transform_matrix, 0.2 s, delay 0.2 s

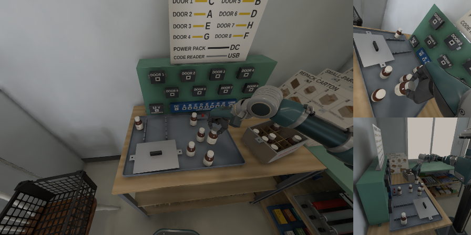R 478 -152 188, 0 -1 -100, 74 67 -1, 11, tips 15 28 124, 15 64 125, 7 45 62, -10 42 57, -22 41 51. Base. Camera 136 -1 578, 72 3 -69, 4 -100 0
matrix: -0.674 0.739 -0.004 0.478 0.739 0.674 -0.007 -0.152 -0.003 -0.008 -1.000 0.188; gripper: 0.011; thumb: 0.015 0.028 0.124; index: 0.015 0.064 0.125; middle: 0.007 0.045 0.062; ring: -0.010 0.042 0.057; little: -0.022 0.041 0.051
base: 0.000 0.000 0.000

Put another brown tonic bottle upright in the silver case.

matrix: -0.654 0.756 -0.004 0.493 0.756 0.654 -0.005 -0.238 -0.001 -0.006 -1.000 0.225; gripper: 0.000; thumb: 0.017 0.048 0.118; index: 0.018 0.045 0.118; ring: -0.010 0.042 0.056; little: -0.022 0.042 0.051
